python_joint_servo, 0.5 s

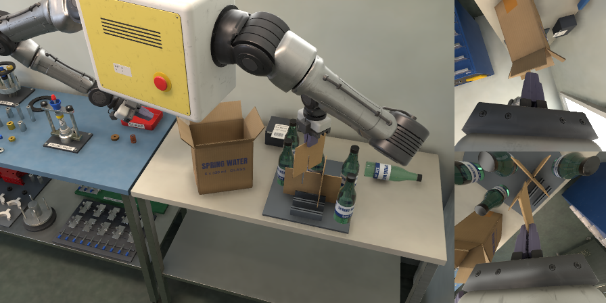R joints 21 58 -59 122 46 -81 83, 324 -279 1168, 0 1 -100, -43 -90 0, 2. L joints -34 71 -36 124 30 2 141, 187 258 1169, 41 -70 -58, 89 16 44, 0. Torso joints 759. Base. Camera -701 -592 2039, 64 39 -66, 50 -87 -3
right.servo_j([0.365, 1.005, -1.033, 2.121, 0.807, -1.406, 1.447])
right.gripper.move(0.002)
left.servo_j([-0.589, 1.246, -0.631, 2.169, 0.515, 0.033, 2.459])
left.gripper.move(0.000)
torso.move(0.759)
base.move(0.000, 0.000, 0.000)

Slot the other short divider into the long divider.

right.servo_j([0.541, 0.942, -1.165, 2.049, 0.862, -1.416, 0.824])
right.gripper.move(0.000)
left.servo_j([-0.594, 1.248, -0.627, 2.172, 0.516, 0.033, 2.459])
